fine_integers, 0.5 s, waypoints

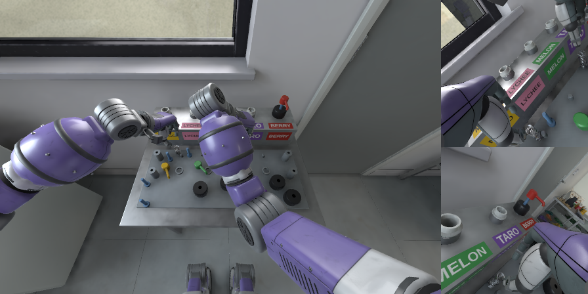R 511 -66 114, 2 -3 -100, 38 -92 3, 19, tips 15 23 124, 15 70 125, 6 43 74, -10 40 66. L 498 170 112, 3 -1 -100, -94 35 -4, 19, tips 15 -23 124, 15 -70 126, 6 -44 74, -10 -40 66. Base. Head 0 55. Camera 157 0 546, 57 0 -82, 0 -100 0
51052,-6563,11440,30506,6096,167,1861,1504,2325,12416,1510,7041,12550,635,4332,7425,-992,4032,6612,49771,17030,11228,-17811,25593,-413,1917,1523,-2290,12433,1500,-7039,12589,610,-4374,7387,-1016,-4038,6567,0,0,0,7,9607

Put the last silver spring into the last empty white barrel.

50791,-6665,6349,30592,5444,28,1835,1478,2382,12418,1500,7011,12544,616,4387,7393,-999,4084,6572,49440,16923,6445,-17926,25535,-401,1876,1532,-2298,12434,1479,-7011,12586,599,-4391,7415,-1016,-4004,6480,-13,18,2,-9,9602
